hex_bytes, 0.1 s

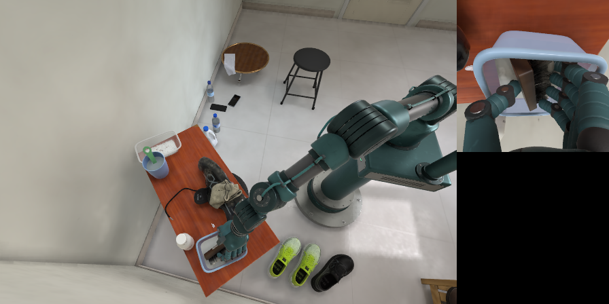R -24 839 79, -32 91 -26, 53 -5 -85, 35, tips 0 -25 144, 35 25 147, 12 30 147, -12 27 147, -35 16 144. Camera 885, -1 87 50, 100 1 0

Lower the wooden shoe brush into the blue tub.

800800800800800800D788007C681880081C80380081D80380081D804800814800
